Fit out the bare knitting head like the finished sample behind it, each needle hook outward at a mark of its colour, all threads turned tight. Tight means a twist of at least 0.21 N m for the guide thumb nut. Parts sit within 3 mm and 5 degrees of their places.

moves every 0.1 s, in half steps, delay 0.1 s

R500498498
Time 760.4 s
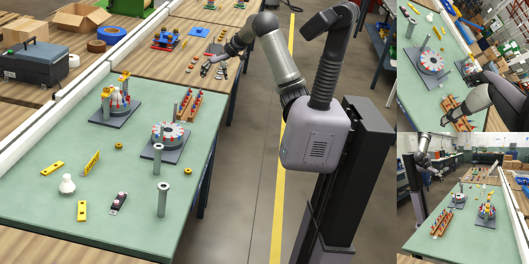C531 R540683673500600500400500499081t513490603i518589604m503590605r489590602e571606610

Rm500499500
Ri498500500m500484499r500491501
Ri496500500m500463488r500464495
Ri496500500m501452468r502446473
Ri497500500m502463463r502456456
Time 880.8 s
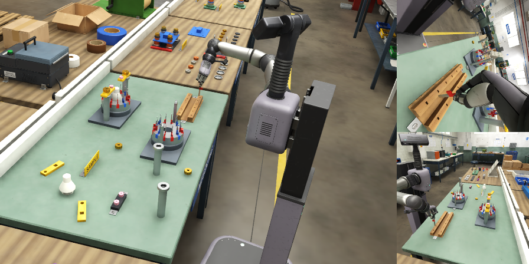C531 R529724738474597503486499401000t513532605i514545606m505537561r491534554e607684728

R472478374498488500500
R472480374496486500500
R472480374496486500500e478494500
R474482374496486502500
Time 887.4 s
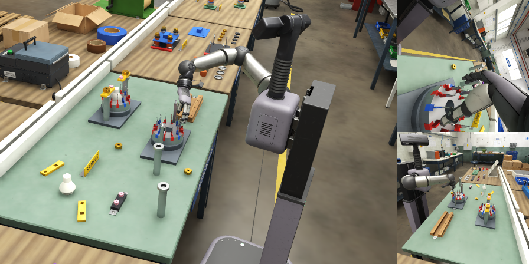C531 R509719644478596484523489403081t513490603i520589604m506589606r491534556e569674716

R500486498e500488500
R500468498e500470500
R500452496e500454500
R500444496e500446500
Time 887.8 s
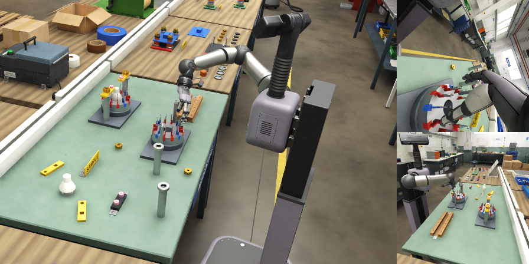C531 R509716644478596484523489403081t513490603i520589604m506589605r491534556e569672716

R500444496e500446500
R500454498e500452500
R500472498e500468500
hold
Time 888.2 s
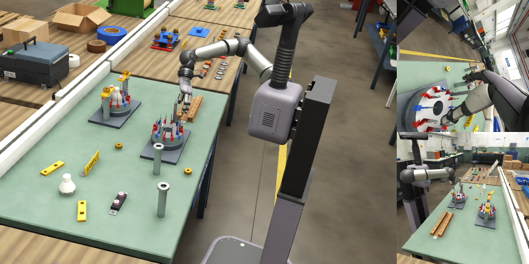C531 R509706644478596484523489403081t513490603i520589604m506589605r491534556e569662716

hold
hold
hold
B500501501
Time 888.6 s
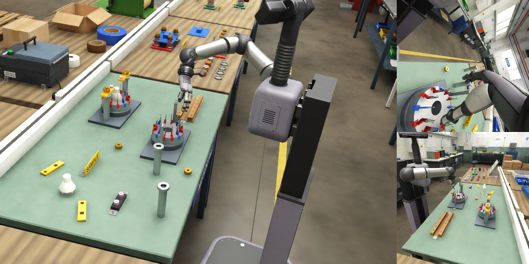C531 R509705644478596484523489403081t513490603i520589604m506589605r491534556e569660716

B502508503
B504520508
B507533515
B510544520
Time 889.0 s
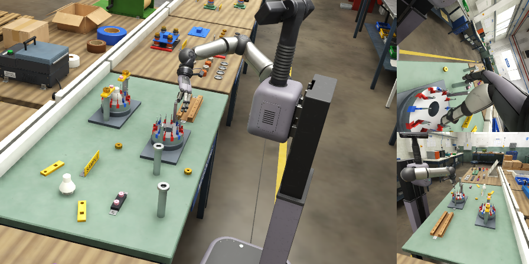C531 R508705642478596484524489403081t513490603i520589604m506589605r491534556e566660712

B511553523
B512558525
B512560526
B512559526
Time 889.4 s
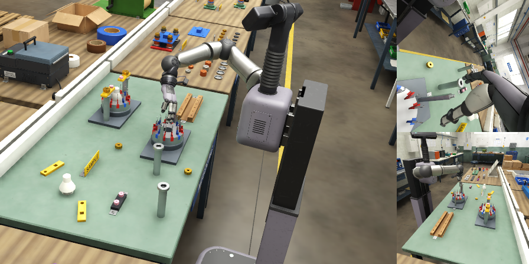C531 R494705617479596483530489405081t513490603i520589604m506589605r491534556e547660690

B511554524
B510547521
B508537517
B505525511
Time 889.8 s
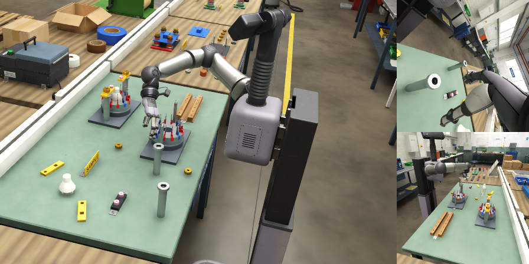C531 R479705584481596481538489408081t513490603i520589604m506589605r491534556e528660665

B502512505
hold
hold
R502498502
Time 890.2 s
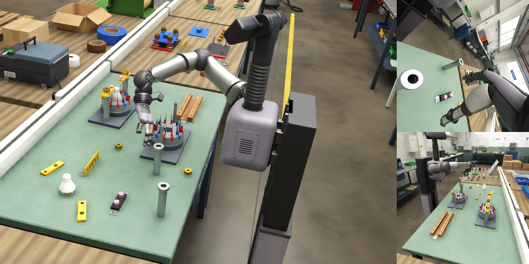C531 R476705575481596481540490409081t513490603i520589604m506589605r491534556e523660657

hold
hold
hold
hold
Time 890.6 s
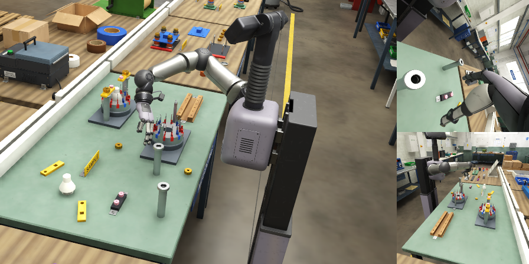C531 R476705576481596481540489409081t513490603i520589604m506589605r491534556e524660658

R494492495502514498500t500501500i500498501m500499500
R483486488504528496500t500509501i500486501m500490500
R457494475507546493500t500515501i500484501m500488500
R428510462507554491500t500515501m500489500
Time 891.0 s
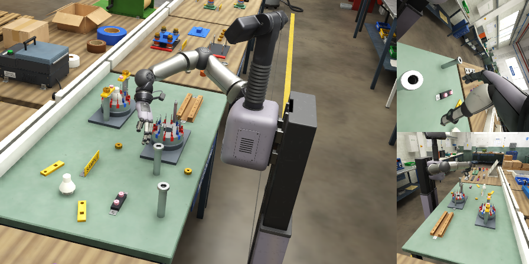C531 R476704576481597482535490407081t513491604i520588604m506589605r491534556e524658657

R405526453505554491500t500512500i500489500m500489500
R393534450505550491500t500510500i500495500m500488500
R389538449503552490500t500506500i500495500m500490500
R389540449503558490500t500504500i500497500m500495500
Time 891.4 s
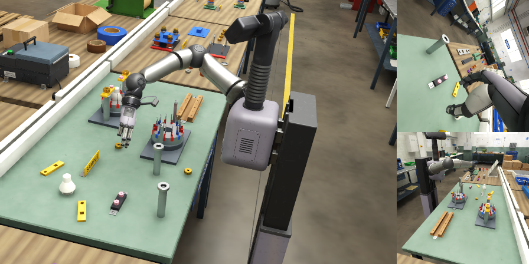C531 R460708568483598493500493400049t513509605i520569605m506572606r491534556e516654646

R391542450503562490500t500501500i500499500m500500499
R391542450501562490500t500501500i500499500m500501500r500500499
R391542450501556490500m500499500
R391544450499550492500
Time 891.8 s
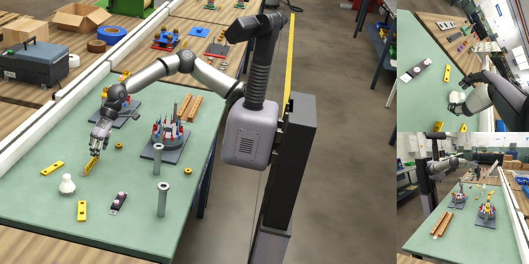C531 R442714561489599499467496406043t513512605i520567605m506567605r491534556e506654627

R399546452499550492500m499500500r500500501
R410546458497554492500t500502500i500499500m499500500r501500500
R437540469497550492500t500501500m500499500r500500501
R466532482497540494500
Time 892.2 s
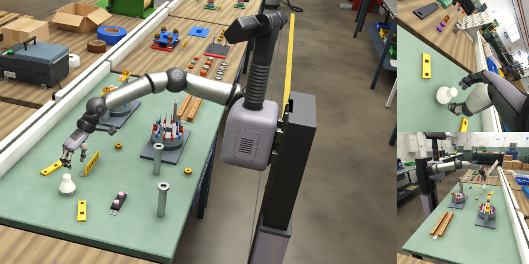C531 R421724551497600501435499424042t513512605i520567605m505567605r492534555e499665605

R487518492498526498500
hold
hold
hold
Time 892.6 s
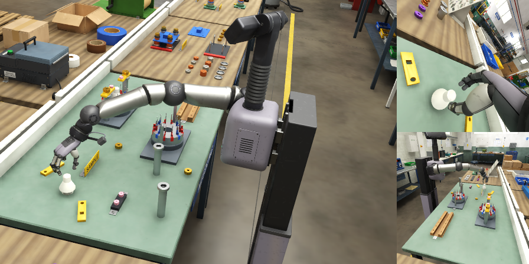C531 R416728549500600500421500438040t513513605i520566605m505565605r491534556e499671597

hold
R502500500
hold
R504502502
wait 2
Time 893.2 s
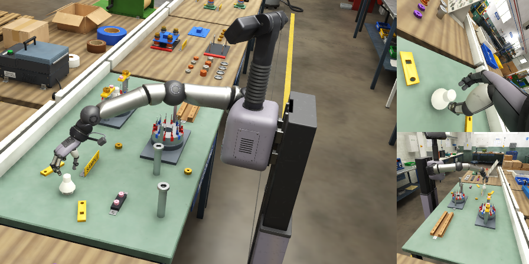C531 R416729549500600500421500438040t513513605i520566605m505565605r491534556e499670597

hold
R500512496
R501526494
R501536494
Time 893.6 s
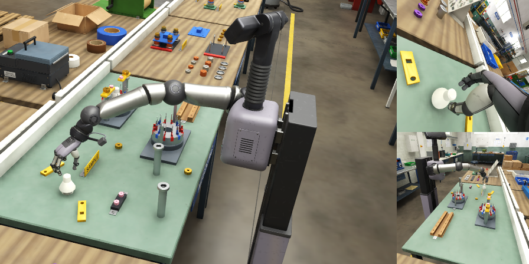C531 R416729549500600500421500438040t513513605i520566605m505565605r491534556e499671597

R500532496
R500522498
hold
hold
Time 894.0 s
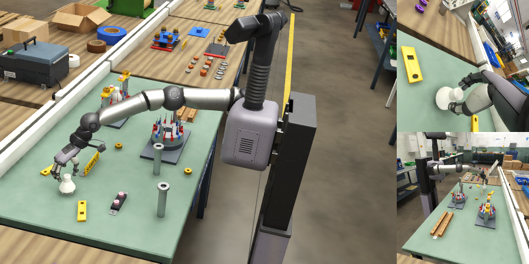C531 R416735549500600500421500438040t513513605i520566605m505565605r491534556e499675595

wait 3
R502496498
R502494498
hold
hold
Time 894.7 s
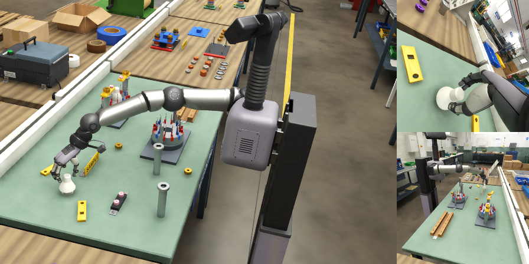C531 R416735549500600500421500438040t513513605i520566605m505565605r491534556e499675595

hold
Rt500504500i500496500m500496500
Rt500505500i500495500m500495500
Ri500495500m500495500
Rt500505500i500495500m500495500
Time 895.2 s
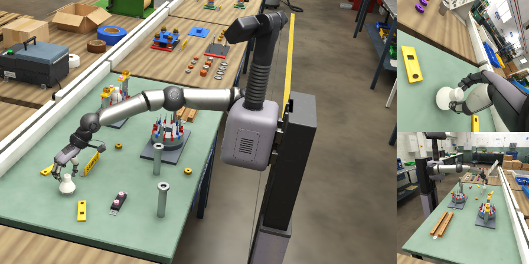C531 R416735549500600500421500438033t513517605i520562605m505562605r491534556e499675595

Rt500504500i500495500m500495500
Rt500505500i500495500m500495500
Rt500505500i500495500m500495500
Rt500505500i500495500m500495500
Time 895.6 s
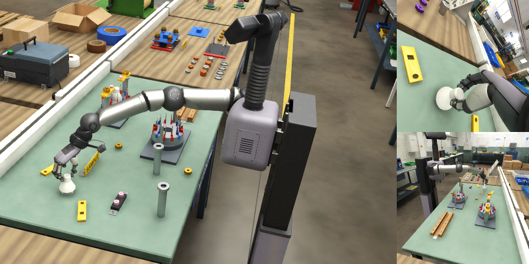C531 R416735549500600500421500438023t513521605i520557605m505556605r491534556e499675595

Rt500502499i500499499m500499499
Rt500507498i500498499m500497498r500500499
Rt501512497i499496499m500496498r500500497
Rt501512497i499495499m500495498
R502496498t501512497i499494498m500494498
R502482500500496500500r500500498
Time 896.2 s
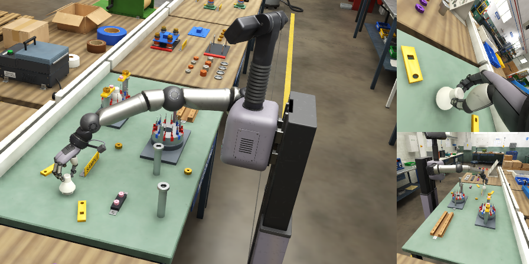C531 R416735549500600500421500438020t513523604i520556605m506555605r491534553e499675595

R507468507500492500500i500493498r500500498
R525456529500484500500m499494498r500500498e499448564
R548452554500476500500
R568450574498474500500i499494499r500500498
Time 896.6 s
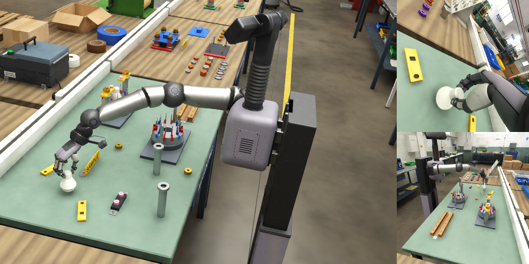C531 R418731550500600501424501435020t513523604i520555605m506555605r491534551e499671599

R581454586498476500500
R587458588500476500500
R588462590500474500500r500501498
R586462592500472498500
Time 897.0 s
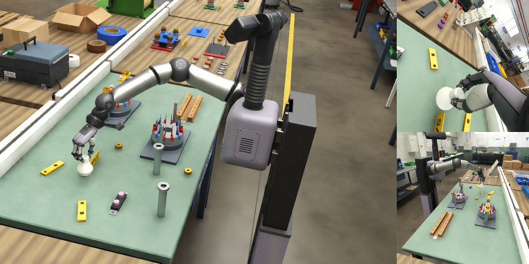C531 R430723565499600500435500424020t513523604i520555605m505554605r491534549e503656623

R586464592500472498500
R586464592500472498500e569494606
R586464592500472498500r500501499e573504601
R584464592500470498500
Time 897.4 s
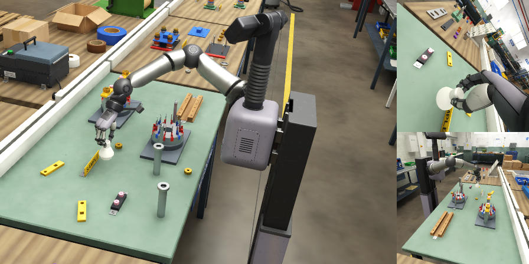C531 R446717582499600500450499414020t513523604i520555605m505554605r491535548e515651643

R584464592500470498500
R584464592500470498500
R584464592502472498500
R584464592502472498500
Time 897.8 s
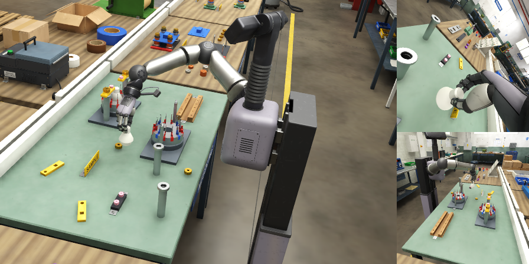C531 R461710599499600499466499406020t513523604i520555605m505554605r491536547e529653659

R584464592500472498500
R584464592500470498500
R584466594500472498500
R584468594502472498500
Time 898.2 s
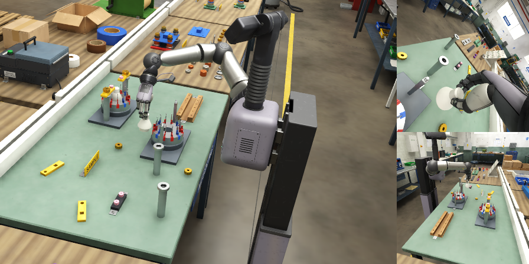C531 R476703616499600499484499401020t513523604i520555605m505554605r491536547e545656669

R584476592502474498500
R579494585500470496500
R568514574500466496500
R543534547500472498500
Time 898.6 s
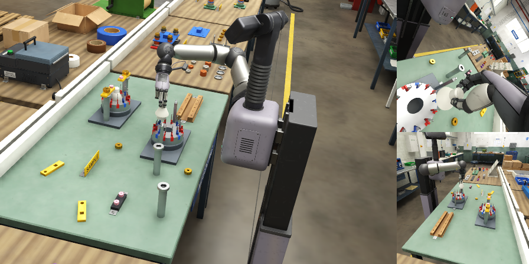C531 R491699633499600500501500400020t513523604i520555605m505554605r491536547e559662674

R520546522502484498500
R506552505
R500552500502498498500
R500548498
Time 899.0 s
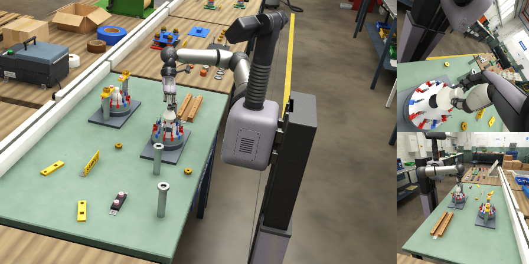C531 R497707640500600500514500401020t513523604i520555605m505554605r491536547e563666676

R500542498i498493498m500495499
R500526498
R500510498
hold
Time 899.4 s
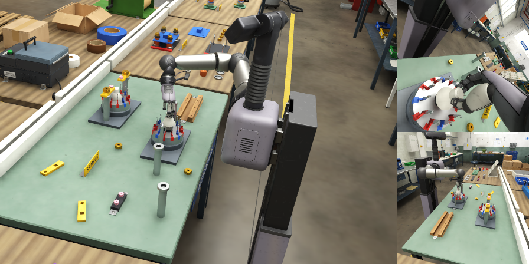C531 R497715640500600500514500401020t513523604i519556605m505554606r491536547e562668676

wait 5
R498500496
hold
hold
R500498498
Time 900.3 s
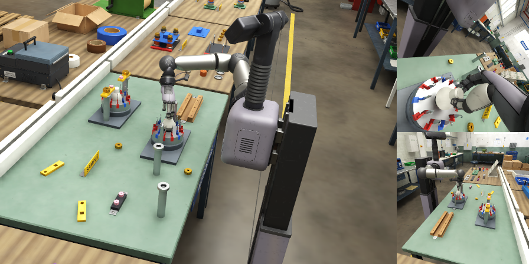C531 R497715639500600500514500401020t513523604i519556605m505554606r491536547e562668676

hold
R500498498500500498500
R498498498500500496500
R496504498501500494500
R498510496
R500514496
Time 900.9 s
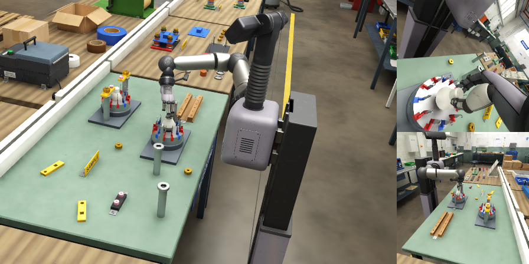C531 R496716640502600500514500401020t513523604i519556605m505554606r491536547e561667675

R500516498
R500518498
R500520498
R500516498
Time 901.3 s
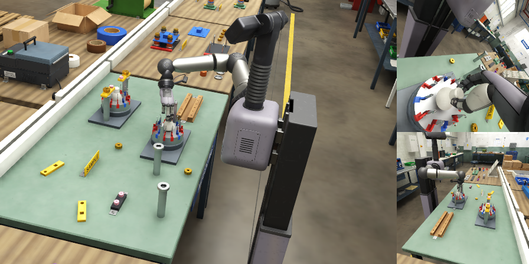C531 R496719639503600500514500401020t513523604i519556605m505554606r491536547e560668675

Re502512502
hold
hold
hold
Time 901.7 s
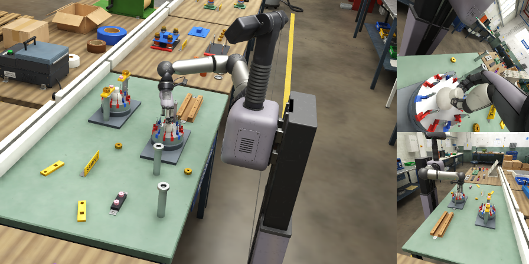C531 R496721639503600500514500401020t513523604i519556605m505554606r491536547e560669676

hold
Rt500506499i500497499m500497499
Rt499500500i500499500m500499500
Rt500498500i500502500m500502500
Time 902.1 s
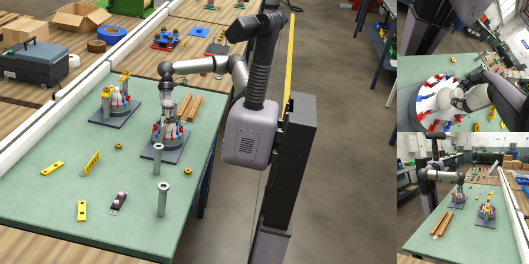C531 R496721639503600500514500401020t513522605i519556605m505554606r491536547e560669676

Rt500498500i500503500m500503500
Rt500497500i500504500m500504500
Rt500493500i500508500m500509500r500499502
Rt500485500i500515500m500516500r500499504
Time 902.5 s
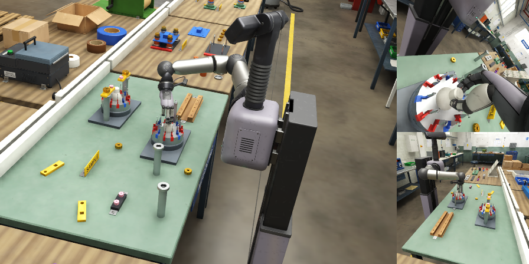C531 R496721639503600500514500401027t513519605i519559605m505558606r491536547e560669676

Rm500515500r500498505
Rr500499505
Rm500504499r500499504
Rr500500503
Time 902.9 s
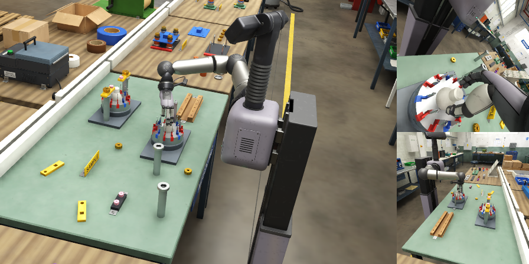C531 R496721639503600500514500401055t512506605i519573605m505573606r491534553e560669676

Rr500500502
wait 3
R500498498
R500488498500500502500
R500470498500500504500
R506452483499500506500
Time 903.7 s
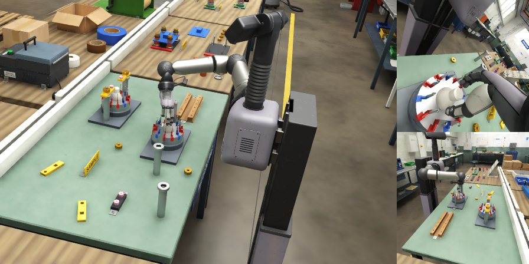C531 R496720639502600500514500401056t513505605i519573605m505574605r491534555e560669676

R513440453
R519448422
R522468398
R519486383
